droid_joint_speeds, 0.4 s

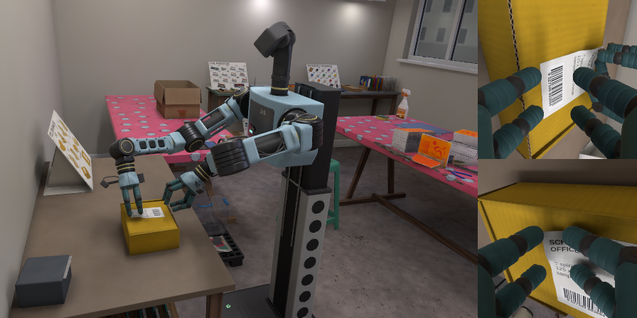R joints 53 4 -38 53 62 -88 121, 557 -5 96, -11 51 -86, -7 -86 -50, 14, tips 19 -18 131, 19 12 130, -19 19 131, -19 -18 131. L joints 83 16 -115 119 -154 88 116, 436 5 118, 74 -2 -68, 68 -1 74, 24, tips 19 20 131, 19 -20 130, -19 -20 131, -19 20 131. Torso joints 692. Base. Camera 704 1199 729, -37 -86 -34, -93 37 6

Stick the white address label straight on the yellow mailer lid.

[-0.16, 0.17, 0.04, 0.69, 0.03, -0.24, 0.38, 0.55, 0.000, 0.000, 0.000, 0.000, 0.007, -0.003, 0.000, -0.018, -0.004, 0.000, 0.000, 0.000, 0.34, 0.86, 0.06, 0.43, 0.50, -0.38, -0.49, 0.66, 0.000, 0.016, 0.001, 0.000, -0.014, 0.002, 0.000, -0.014, 0.000, 0.000, 0.015, 0.000, -0.001, 0.000, 0.000, 0.000]
